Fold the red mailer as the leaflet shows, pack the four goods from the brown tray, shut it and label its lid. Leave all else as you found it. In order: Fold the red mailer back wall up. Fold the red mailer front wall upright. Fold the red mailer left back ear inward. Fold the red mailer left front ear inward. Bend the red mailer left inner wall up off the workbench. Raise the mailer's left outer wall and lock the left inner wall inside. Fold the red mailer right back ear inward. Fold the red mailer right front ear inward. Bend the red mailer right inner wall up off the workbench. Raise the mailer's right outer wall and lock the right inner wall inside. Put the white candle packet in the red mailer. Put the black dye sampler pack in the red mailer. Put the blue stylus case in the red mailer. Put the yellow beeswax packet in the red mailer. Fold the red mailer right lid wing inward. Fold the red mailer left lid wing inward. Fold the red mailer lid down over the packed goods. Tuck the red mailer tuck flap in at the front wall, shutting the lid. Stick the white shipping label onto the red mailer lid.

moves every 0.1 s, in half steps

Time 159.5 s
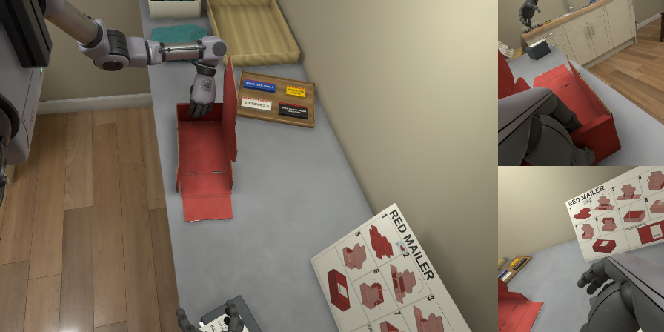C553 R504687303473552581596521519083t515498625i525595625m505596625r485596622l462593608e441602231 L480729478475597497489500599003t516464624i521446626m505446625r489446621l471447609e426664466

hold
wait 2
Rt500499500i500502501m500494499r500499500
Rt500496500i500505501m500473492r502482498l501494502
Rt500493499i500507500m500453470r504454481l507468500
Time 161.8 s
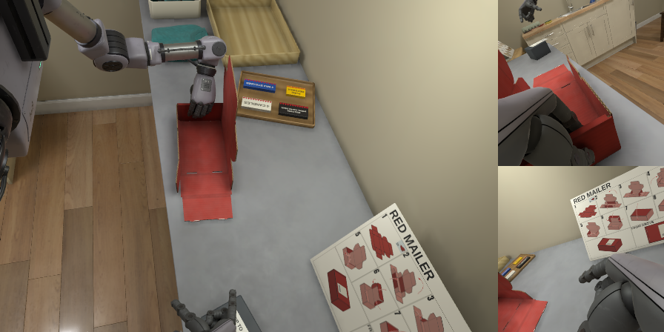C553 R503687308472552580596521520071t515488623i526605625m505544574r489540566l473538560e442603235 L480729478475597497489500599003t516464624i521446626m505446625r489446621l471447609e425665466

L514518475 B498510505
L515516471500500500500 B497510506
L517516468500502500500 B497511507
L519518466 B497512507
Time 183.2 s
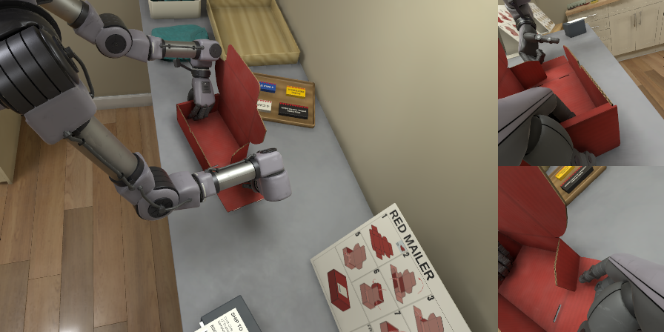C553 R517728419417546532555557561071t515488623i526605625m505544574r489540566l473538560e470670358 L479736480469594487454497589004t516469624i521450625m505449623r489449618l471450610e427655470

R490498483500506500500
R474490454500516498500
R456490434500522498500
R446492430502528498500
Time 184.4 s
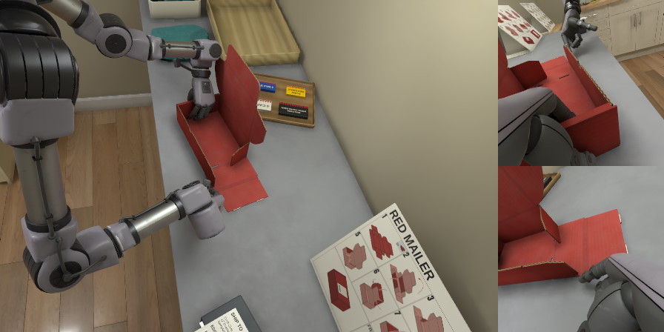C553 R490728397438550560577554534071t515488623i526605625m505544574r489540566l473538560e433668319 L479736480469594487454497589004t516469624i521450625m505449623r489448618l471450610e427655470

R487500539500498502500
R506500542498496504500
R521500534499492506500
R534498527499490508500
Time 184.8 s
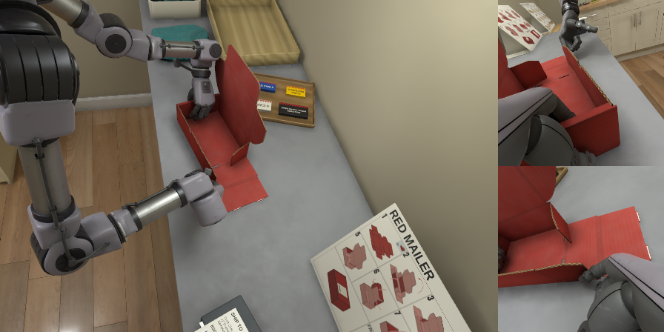C553 R491728405435549558574557536071t515488623i526604625m505544574r489540566l473538560e433672329 L479736480469594487454497589004t516468624i521450625m505449623r489448618l471450610e427655470

R534498517499492506500
hold
R500500500500498500500i500502499
Ri500503499
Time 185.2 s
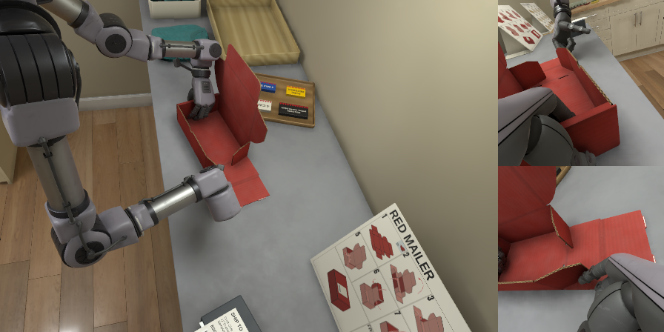C553 R495728407431547555571559538071t515488623i526603625m505544574r489540566l473538560e439673332 L479736480469594487453497588004t516468624i521449625m505449623r489449618l471450610e427655470

hold
Ri500503499
hold
R507502509500498502500
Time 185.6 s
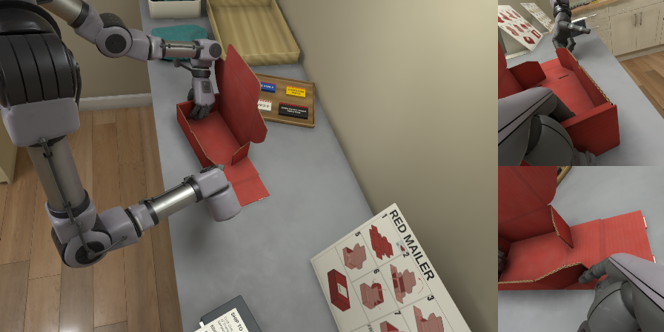C553 R495728407431547555571559539071t515488623i526604625m505544574r489540566l473538560e440673332 L479736481469594487453497588004t516468624i521449625m505449623r489449618l471450610e427655470

R522502524500492504500i501503499
R530498540498486504500
R522498548498486504500
R509500551498486504500i500503499
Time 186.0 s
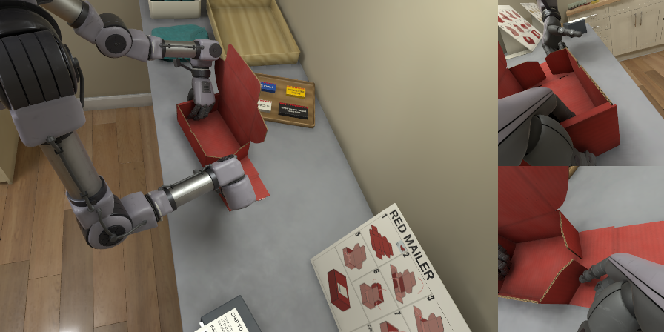C553 R500728416424545548565562544072t515488623i526606624m505544574r489540566l473538560e447675343 L479736481469594487453497588004t516468624i521449625m505449623r489449618l471450610e427655470

R496500551496484504500
R490498549496478504500
R484500542498470504500i500500499
R485500531498466504500i500499500
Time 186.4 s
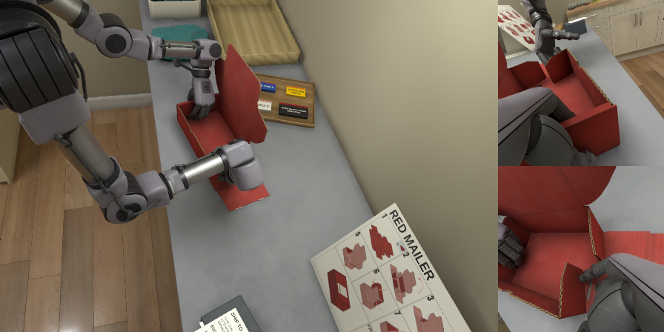C553 R498727425416543532554565554072t515487623i526607624m505544574r489540566l473538560e453675358 L479736481469594487453497588004t516468624i521449625m505449623r489449618l471450610e427655470

R484498523497464506500
R483498516499462506500i500499500
R481500510501462506500i500498500
R482502506500466504500i500496501
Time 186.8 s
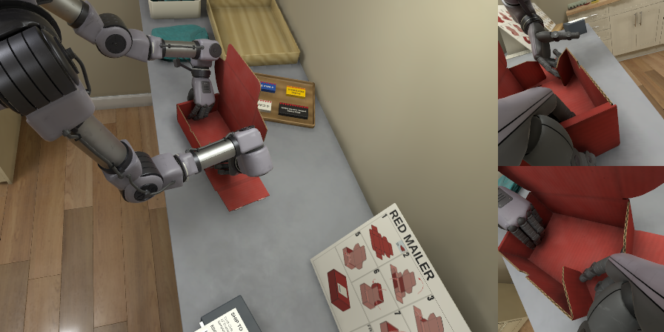C553 R495727427408539507534567566072t515487623i526606623m505544574r489540566l473538560e460673370 L479736481469594487453497588004t516468624i521449625m505449623r489449618l471450610e427655470

R486502503500472500500i500494502
R492500501500490500500i499493503
R504500498500516500500i499492503
R513502491498532498500i499492502
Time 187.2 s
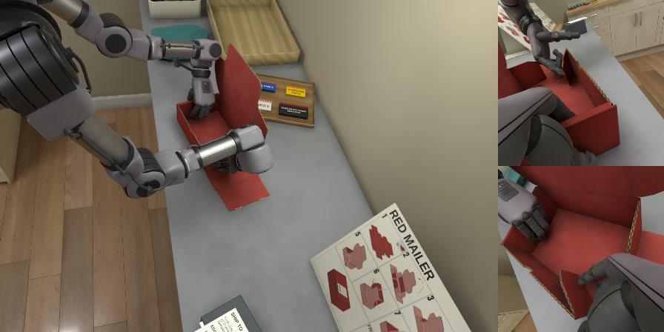C553 R495727427409540508535567566069t515487623i525599626m505544574r489540566l473538560e461672372 L479736481469594487453497588004t516468624i521449625m505449623r489449618l471450610e427655470

R515502489500538496500
R511502485502538496500
R510502479502536496500
R512504471502536496500
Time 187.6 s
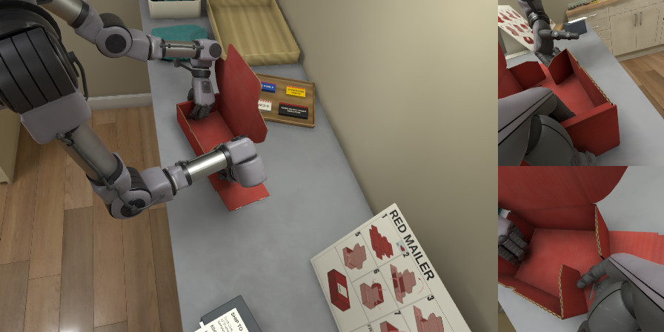C553 R498727425415543530552565555067t515488623i525595627m505544574r489540566l473538560e455675361 L479736481469594487453497588004t516468624i521449625m505449623r489449618l471450610e427655470

R511504463503534494500
R506504453503528494500i501506499
R502502450504516498500i501509498
R500500460502508500500i501508498
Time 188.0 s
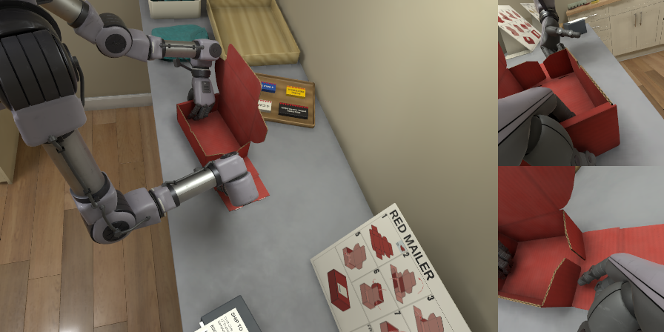C553 R500727416424545546564562545069t515488623i525600626m505544574r489540566l473538560e449675346 L479736481469594487453497588004t516468624i521449625m505449623r489449618l471450610e427655470

R498500480
Ri500502499
Ri500501500
hold
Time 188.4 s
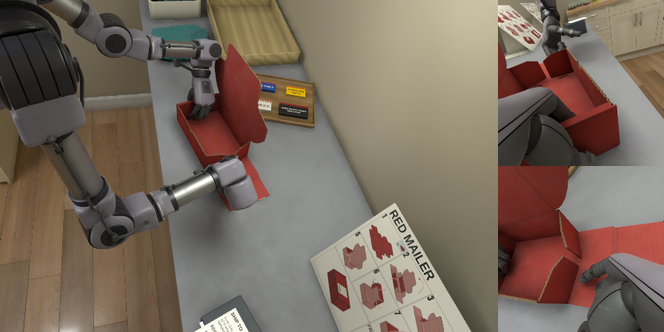C553 R501727414424545548565562545071t515487623i526605624m505544574r489540566l473538560e449675343 L479736481469594487453497588004t516468624i521449625m505449623r489449618l471450610e427655470

R507490485500494496500t499503501i499493501
R523468464501482488500t500507501i499489501
R534454451501472484500t500510501i499489500
R536456451500470482500t500511501i499490498
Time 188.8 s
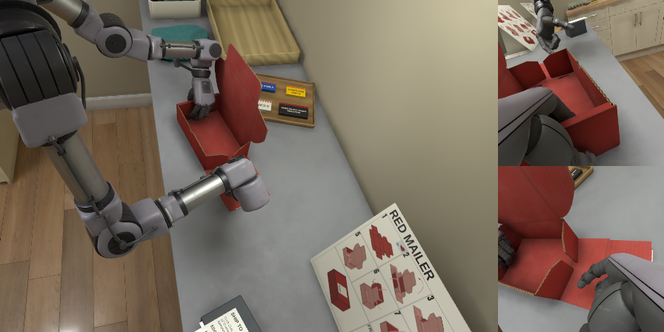C553 R506720406423552536563556554057t515496624i525593625m505544574r489540566l473538560e454673338 L479736481469594487453497588004t516468624i521449625m505449623r489448618l471450610e427655470

R533466463502468482500t499510498i499490493
R526482480504468482500t500510493i499490489
R524492496504468480500t500511489i499491487
R520500502504470480500t501510486i500496493
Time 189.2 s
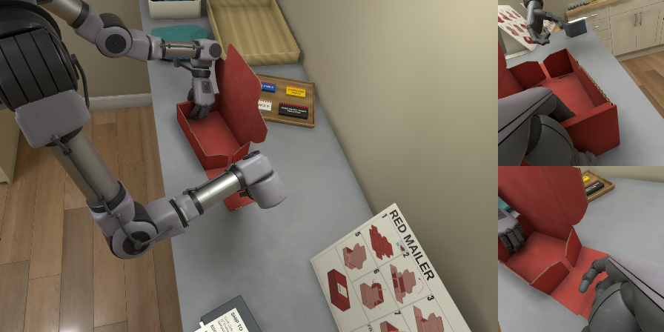C553 R512717401424562522557546568038t515509618i524580614m505544574r489540566l473538560e462670337 L479736481469594487453497588004t516468624i521449625m505449623r489449618l471450610e427655470

R518504504504470480500t500504493i500497495
R518506504504470480500t500504495
R521506506504468480500t500502501i500496498r500500499l500500499
R521508506504470480500t500501498i500499500
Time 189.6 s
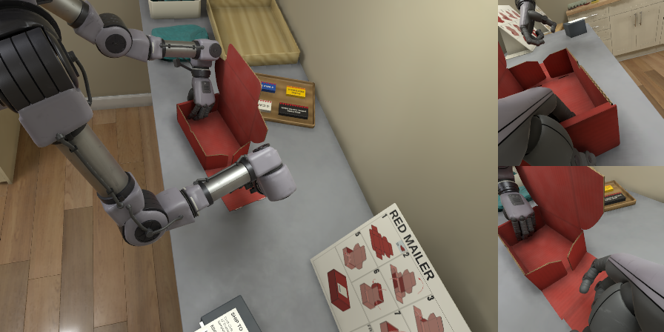C553 R518718402433574505544534583029t516516610i524575609m505544574r489540566l473538559e467670344 L479736481469594487453497588004t516468624i521449625m505449623r489449618l471450610e427655470

R517508507504470482500t500501498i500501500
R517510507504470480500
R519510506506470479500i500501500r500500501l500500501
R514512505506470481500
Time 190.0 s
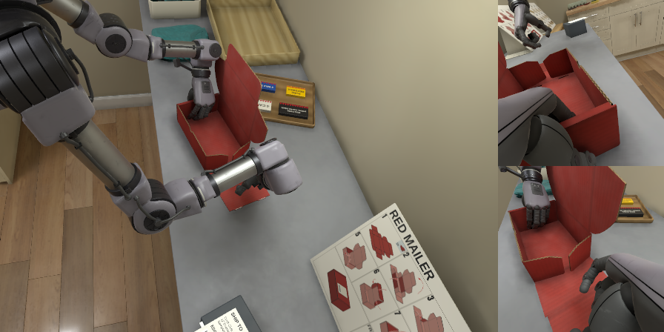C553 R523721403445583495528525593029t516516608i524577609m505544574r489540566l473538559e470669350 L479736481469594487453497588004t516468624i521449625m505449623r489449618l471450610e427655470

R512512503506470479500
R510512503508470479500
R510512501508468479500
R510512501508468481500
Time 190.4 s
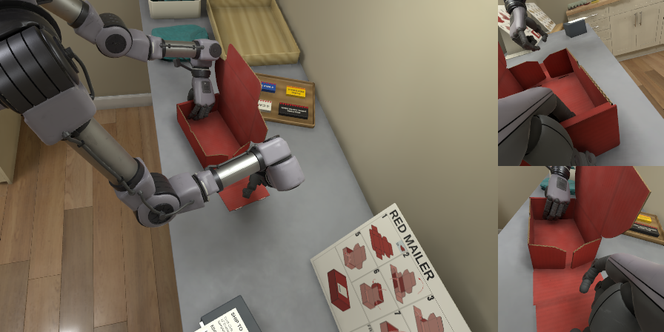C553 R526723403458590489512517598029t516516608i524577609m505544574r489540566l473538560e471669354 L479736481469594487453497588004t516468624i521449625m505449623r489449618l471450610e427655470

R506510499508470481500
R506510495510470481500
R503510494513470483500
R503508492515470485500
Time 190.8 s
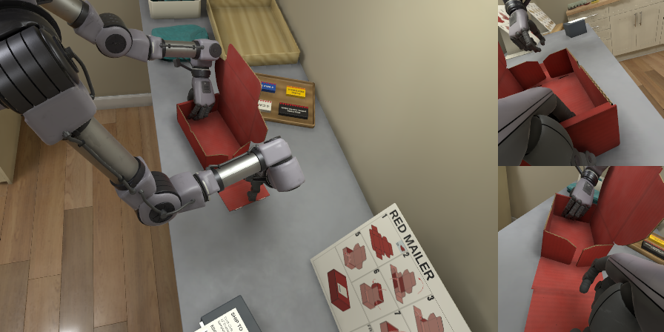C553 R528726403476596489488508599029t516516608i524577609m505544574r489540566l473538560e472669355 L479736481469594487453497588004t516468624i521449625m505449623r489449618l471450610e427655470

R503506492515472485500
R503508492515470485500
R503510492515470485500
R503512490517472484500
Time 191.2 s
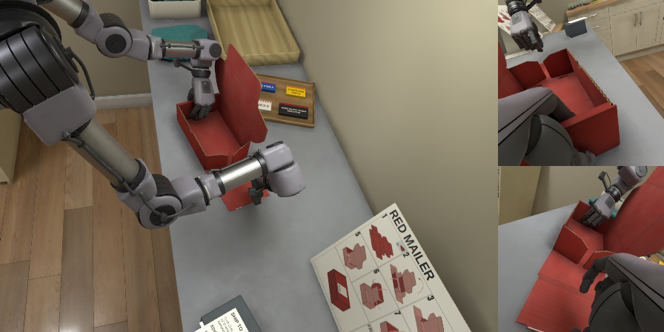C553 R530727401489599497466499594029t516516608i524577609m505544574r489540566l473538560e473668353 L479736481469594487453497588004t516468624i521449625m505449623r489449618l471450610e427655470

R501520490515474487500
R501532492513476487500
R500544496509482491500
R496556500
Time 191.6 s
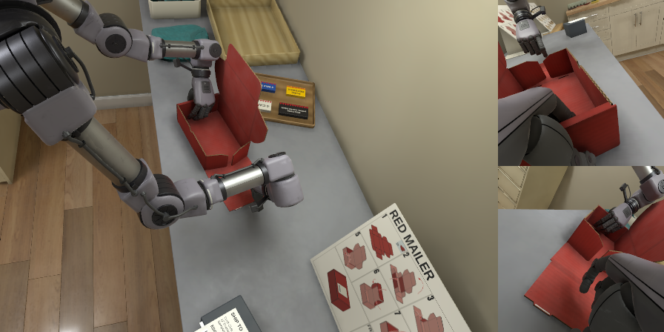C553 R531735400497600504452495588029t516516608i524577609m505544574r489540566l473538560e474668353 L479736481469594487453497588004t516468624i521449625m505449623r489449618l471450610e427655470

R496546504
R496522502
hold
hold
R498502498502500500500
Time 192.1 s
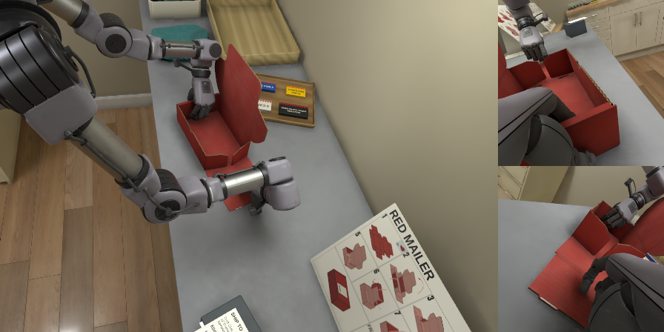C553 R531740401497600504452495588029t516516608i524577609m505544574r489540566l473538560e475667356 L479736481469594487453497588004t516468624i521449625m505449623r489449618l471450610e427655470

hold
hold
R494506505
R493512507
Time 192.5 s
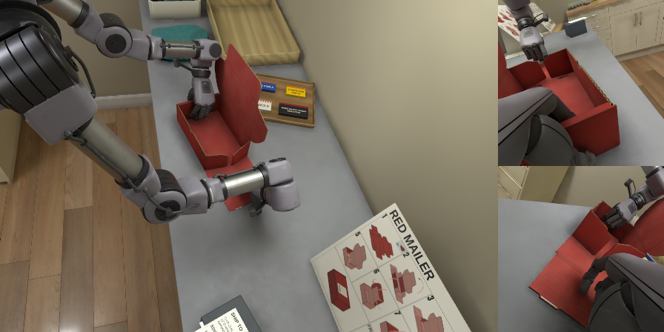C553 R531740401497600505452494588029t516516608i524577609m505544574r489540566l473538560e475667356 L479736481469594487453497588004t516468624i521449625m505449623r489449618l471450610e427655470

R494510505
R496504502
R495502507
R491504511
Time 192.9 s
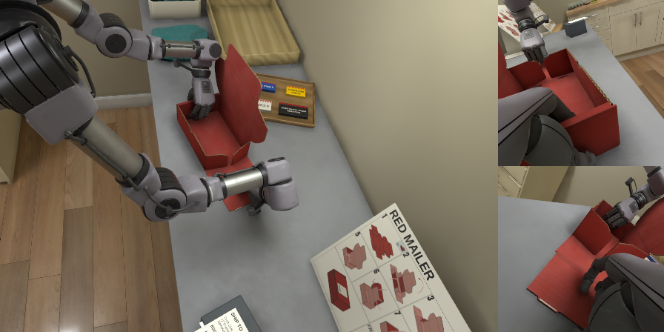C553 R530741402497600505452494587028t516516608i524576609m505544574r489540566l473538560e475668357 L479736481469594487453497588004t516468624i521449625m505449623r489449618l471450610e427655470

R489502513i500501501
R487502513
R491502511
R493504507500502500500
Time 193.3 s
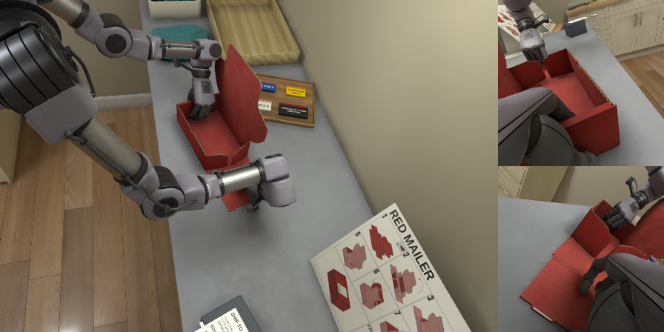C553 R529741404498600505452495588029t516515608i524576609m505544574r489540566l473538560e473668358 L479736481469594487453497588004t516468624i521449625m505449623r489449618l471450610e427655470

R494504505t500501500i500502501
hold
R494502505
R493492507504500504500
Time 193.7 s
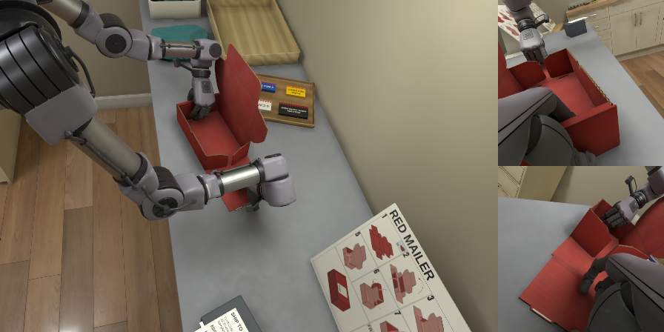C553 R529741404498600505453495588030t516515609i524577610m505544574r489540566l473538560e473668358 L479736481469594487453497588004t516468624i521449625m505449623r489449618l471450610e427655470

R491480509508498505500i500502501
R491470511515500509500t500503499i500500499
R489464515521500512500i500499499
R487462517525500514500t500505498
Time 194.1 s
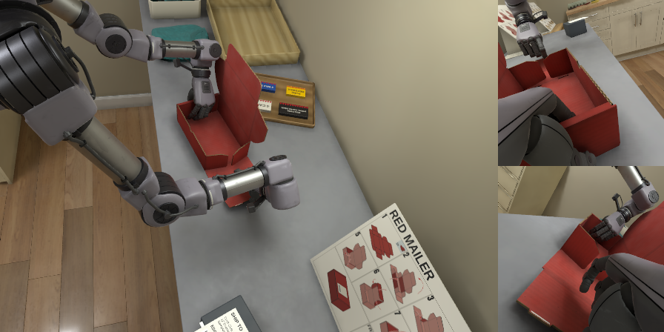C553 R528734406491598516453482586033t515513610i524577609m505544574r489540566l473538560e474668354 L479736481469594487453497588004t516468624i521450625m505449623r489449618l471450609e427655470

R486464521525500514500
R485480517517500511500t500506497
Rt500507497
hold
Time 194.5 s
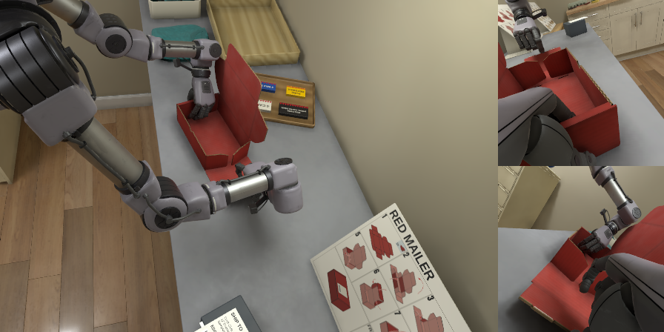C553 R528729407487596524454472585030t515515608i524577609m505544574r489540566l473538560e476667351 L479736481469594487453497588004t516469625i521450625m505449623r489449618l471450609e427655470

hold
Rt500504499
hold
R487506513506500503500
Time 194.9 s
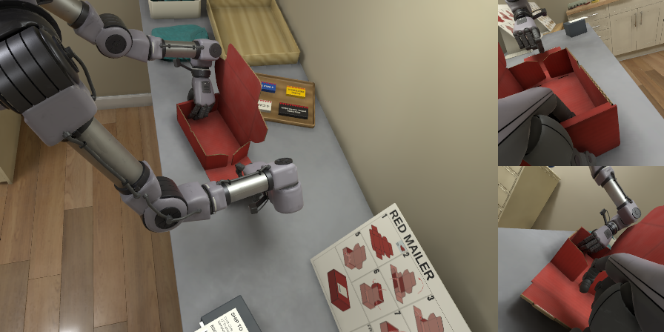C553 R528729407487596525455472585028t516517608i524577609m505544574r489540566l473538560e476667351 L479736481469594487453497588004t516469625i521450625m505449623r489449618l471450609e427655470

R485496517517500511500t500503500
R484486520527498516500
R482482524534498519500t500503500
R480484526534500519500
